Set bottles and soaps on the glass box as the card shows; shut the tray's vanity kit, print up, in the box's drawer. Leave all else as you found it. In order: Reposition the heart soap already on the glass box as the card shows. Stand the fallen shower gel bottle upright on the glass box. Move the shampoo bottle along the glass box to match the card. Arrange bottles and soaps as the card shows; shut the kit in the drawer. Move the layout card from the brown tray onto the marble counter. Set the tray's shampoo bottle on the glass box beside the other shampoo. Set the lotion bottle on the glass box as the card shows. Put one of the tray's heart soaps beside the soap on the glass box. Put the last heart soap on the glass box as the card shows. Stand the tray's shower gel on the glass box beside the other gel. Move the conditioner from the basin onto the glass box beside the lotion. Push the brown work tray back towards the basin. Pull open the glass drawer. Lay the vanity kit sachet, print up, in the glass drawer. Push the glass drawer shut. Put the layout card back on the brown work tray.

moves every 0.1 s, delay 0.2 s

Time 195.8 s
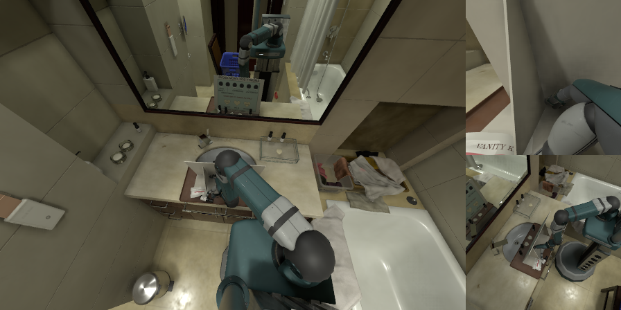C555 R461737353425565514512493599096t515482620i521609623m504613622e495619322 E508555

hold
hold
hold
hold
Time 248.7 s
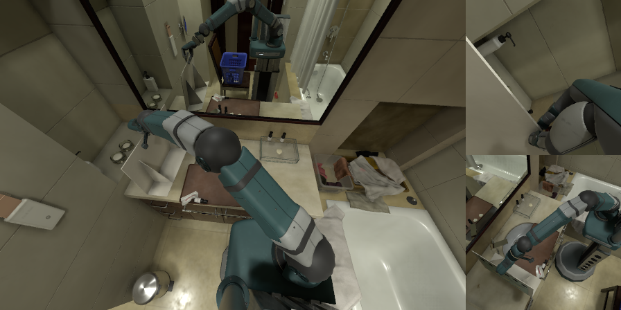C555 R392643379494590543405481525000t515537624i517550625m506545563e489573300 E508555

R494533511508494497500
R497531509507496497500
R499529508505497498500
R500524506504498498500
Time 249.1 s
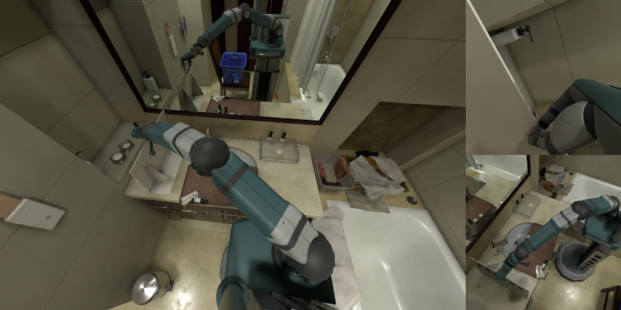C555 R388657384494584554402484514000t516537624i517550625m506545563e484585304 E508555

R500520505503498499500
R500514503
R501511501
R501508500
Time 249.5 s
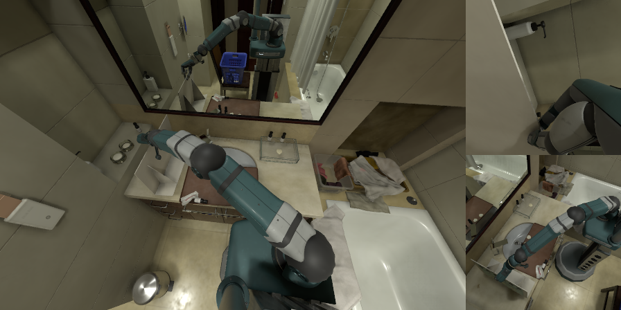C555 R388668387494581558402486510000t517537624i517550625m506545563e483592306 E508555

R501507500501499500500
R505505499501500499500
R511506498
R516507497499501500500
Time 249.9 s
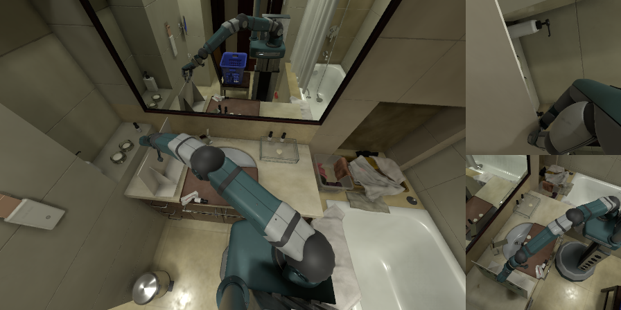C555 R388671387494581559402486509000t516537624i517550625m506545563e482593306 E508555

R520508496499502500500
R521508496
R521509496499501499500
R518508496499501499500
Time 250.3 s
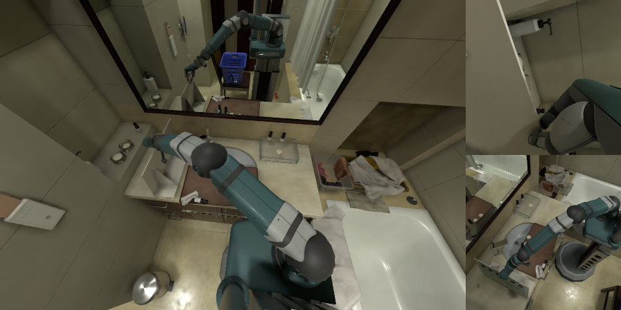C555 R395672386495581559402485511000t516537624i517550625m506545563e485587306 E508555

R515508496499501500500t501510497i501492497
R510506497t501504499i501496499
R505504499t500499500i500501500
Rt501498500i500502500
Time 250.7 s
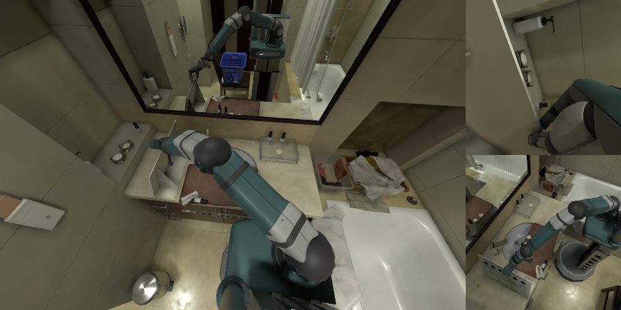C555 R402675385496581559402485513000t515537624i517550625m506545563e487583306 E508555

Rt500496500i499504500
Rt500487500i498516500m500499504
R501500500500500500500t500483500i498523500
Rt500489500i499517500m500498506
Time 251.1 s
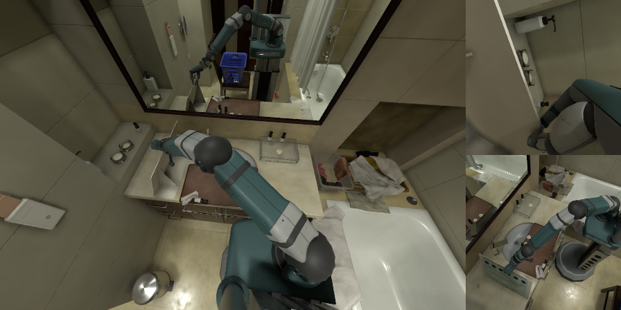C555 R402675385496581558402486513000t515533625i516553625m506545563e487583306 E508555

Rt500496500m500500506
Rm500500506
R501499500m500501505
Rm500500502
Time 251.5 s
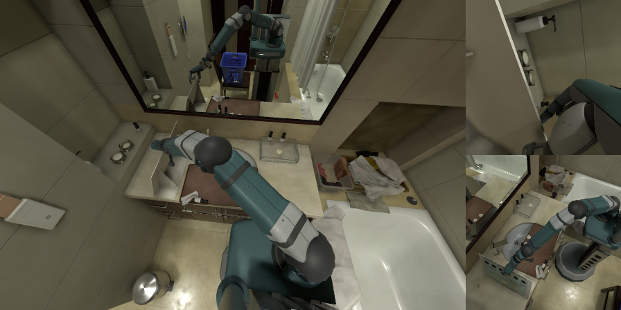C555 R402676385496581558402486513022t515521625i515572625m506543570e487583306 E508555

Rm500500502
hold
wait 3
R500493499
R501484498499500500500
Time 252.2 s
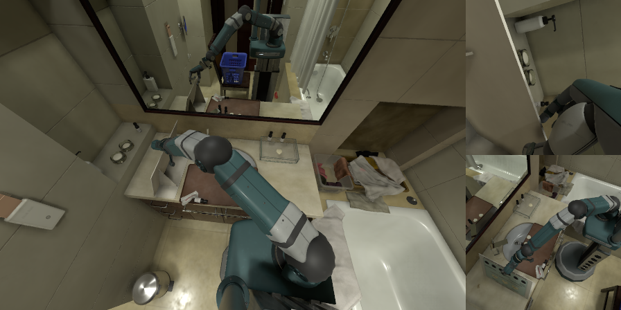C555 R402675385496581558402486513021t515521625i515573625m506543574e487583306 E508555

R507475497497503501500
R515472497494506503500
R524480499490511506500
R531491502486515508500
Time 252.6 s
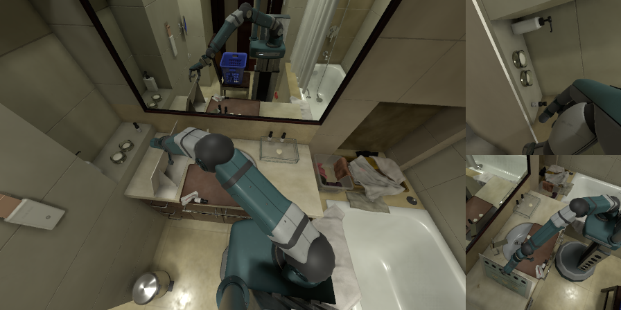C555 R404668384497583556402485516021t515521625i515573625m506543574e490575304 E508555

R535500504485518509500
R536505505485519509500t500498500i500502500
R537512504485518509500
R538517504486519509500
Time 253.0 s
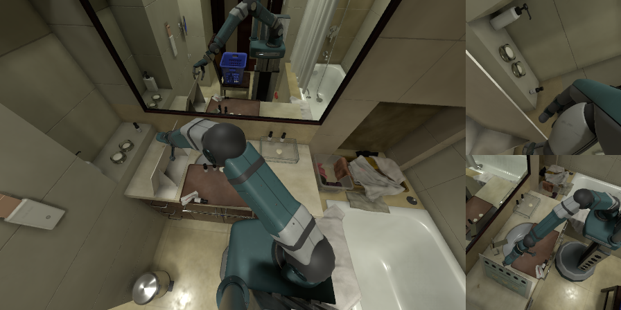C555 R417665383497592540411479541021t515521625i515573625m506543574e497568304 E508555

R537523505486519509500
R537526506487519509500
R538528506487519509500
R539530505488520509500
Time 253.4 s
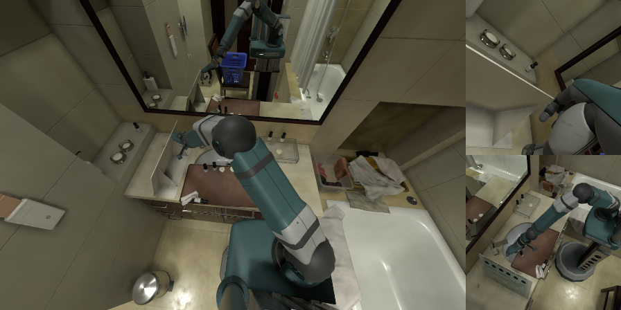C555 R432673384492597521429480568024t515520625i515574626m506543574e501567308 E508555

R539532504488520509500
R538533505489520509500
R538534505489520509500
R538535504490520509500
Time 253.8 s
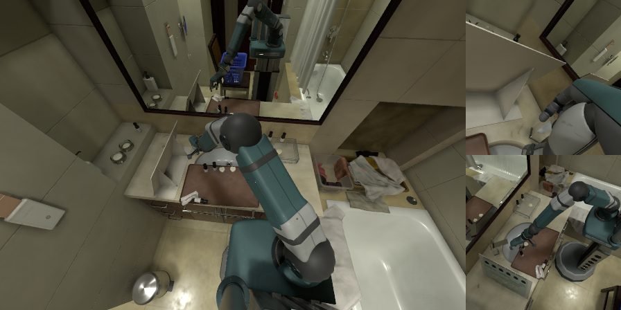C555 R448686386483598507455486588024t515519625i515575626m506543574e505571314 E508555

R536533504491519509500
R532530504492517508500
R525523503494513506500
R517516502496509504500
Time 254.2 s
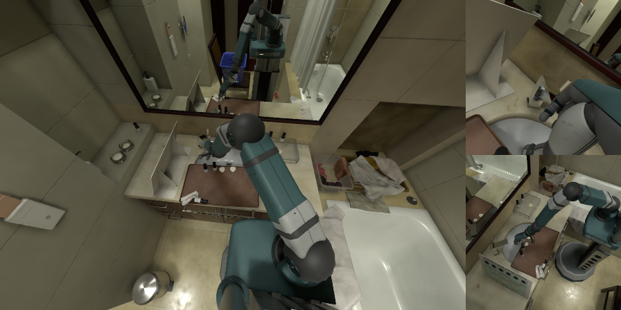C555 R464702387469595499486496599024t515519625i515575626m506543574e509578321 E508555

R509508502
R503502501499501500500
hold
hold
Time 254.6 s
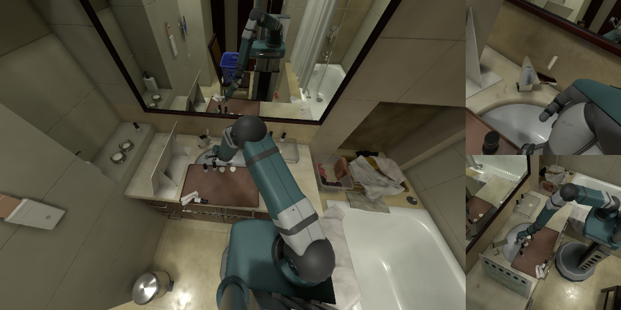C555 R468706387466594498495500600024t515519625i515575626m506543574e510581323 E508555

hold
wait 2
R500499500
hold
hold
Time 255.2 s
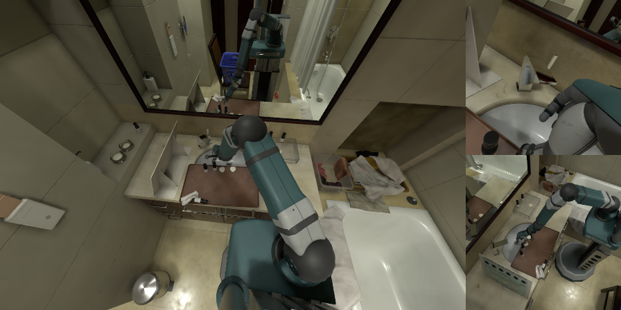C555 R468706388466594498495500600024t515519625i515575626m506543574e510580323 E508555

hold
R494505498500499500500
R486511497500498500500
R476519495500496500500
R471524494500495500500
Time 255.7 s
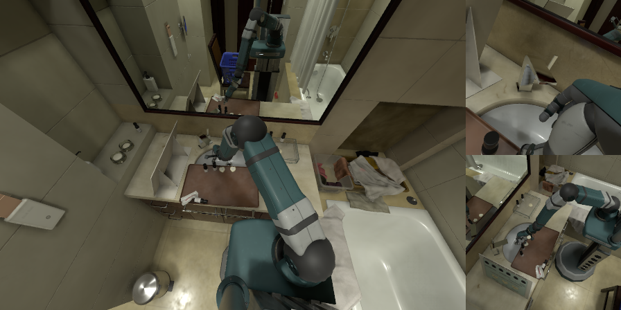C555 R466707387466594498493500600024t515519625i515575626m506543574e508582323 E508555

R474523494500495500500
R481521495500497500500t500507500i500495500
R488519497500498500500
R493516498i500495500
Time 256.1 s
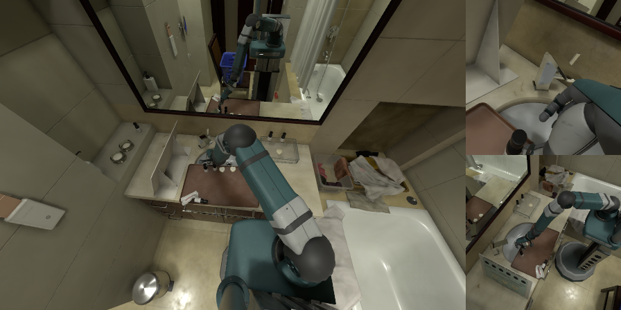C555 R456717385466594495487500599024t515520625i515574626m506543574e503592323 E508555

R497509499t500506500i500494500
Rt500505500i500494500
R500500500501500500500t500505500i500494500
Rt500505500i500494500
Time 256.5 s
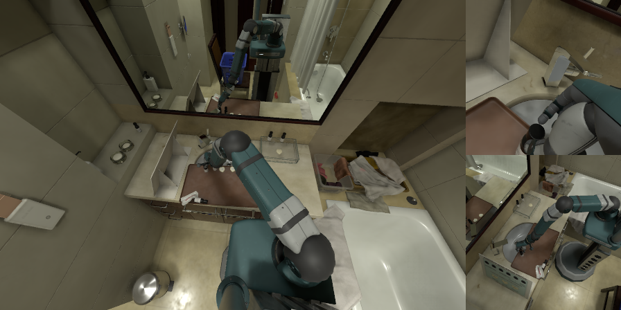C555 R453722384466594494486501599011t515528625i515567626m506543574e501596324 E508555

Rt500502499i500497499m500500499
R501500500500500500500i500498499
Rm500500498
R500500500
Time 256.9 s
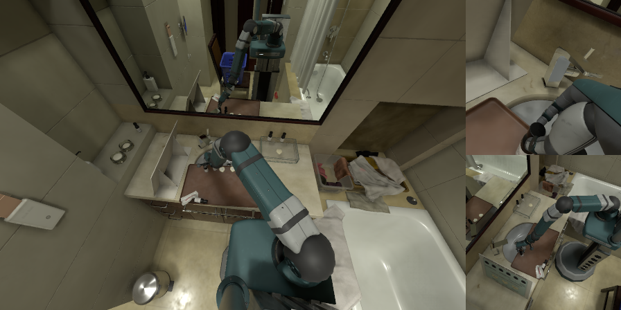C555 R453722384466594495485500599010t515529625i515565626m507543574e501596324 E508555

R499500500500499499500
R499500499501496497500
R498500499502492494500
R498500500503487490500
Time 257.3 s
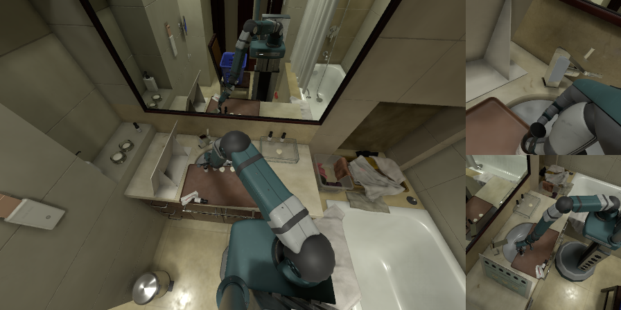C555 R453722384468595495483500599010t515529624i515565625m507543573e501596324 E508555

R497500500504483487500
R497501500505480485500
R497501499506479485500
R497501498507479486500
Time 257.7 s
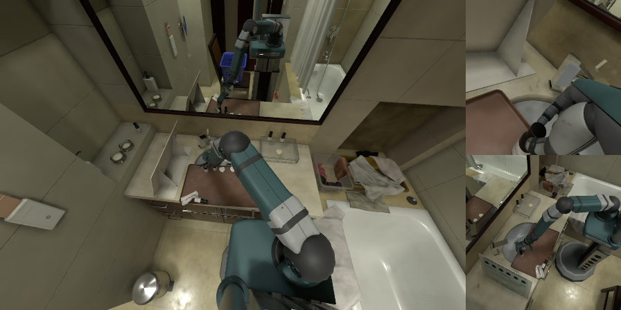C555 R452722384484599495464499593010t515529624i515565625m507543573e500596323 E508555

R497501498508479487500
R497501498510478488500
R498501497511478489500
R498501497511480490500
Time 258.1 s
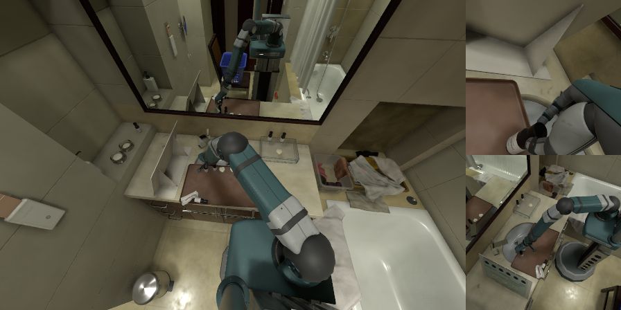C555 R452723384504600504437500577010t515529624i515565625m507543573e498596322 E508555

R498501498509483491500
R499501498507488494500
R500501498505492496500t499501500i500499500
Rt500501500i500499500
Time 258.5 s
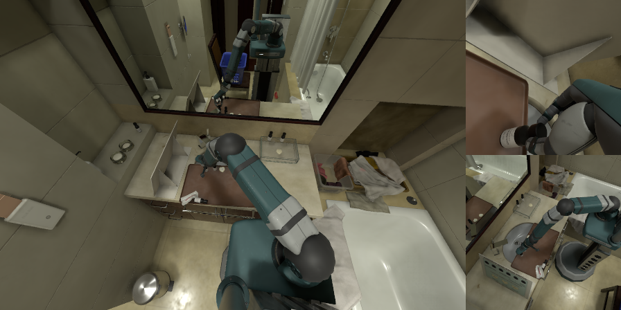C555 R452723384515596523417500556010t515529624i515565625m507543573e497596321 E508555

Rt500498500i500502500
Rt500496500i500504500
Rt500491500i500508500
Rt500491500i500509500m500500501
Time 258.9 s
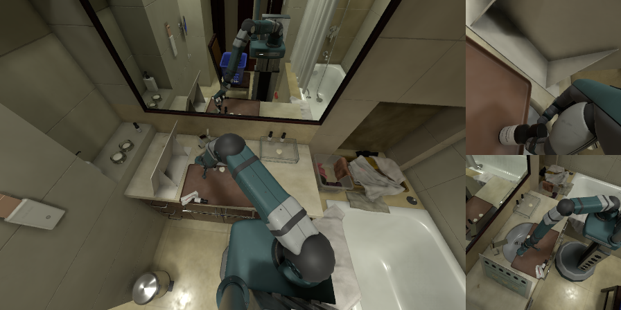C555 R452723383516595525415500553011t515528624i515566626m507543573e497596321 E508555

Ri500506500
hold
Rm500500501
hold
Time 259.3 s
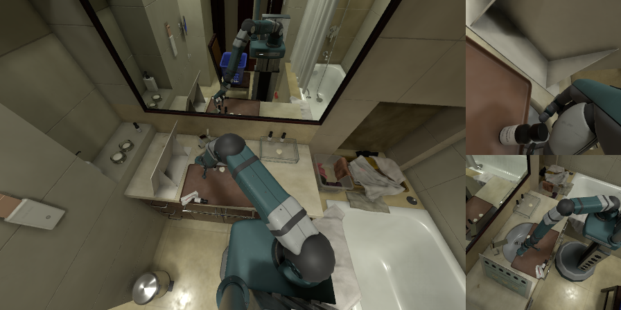C555 R452723383516595525415500553025t515519624i515575626m507543573e497596321 E508555

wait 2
R500500501498503502500
R501499502496506503500
R501499502494511505500
R501499503491515508500
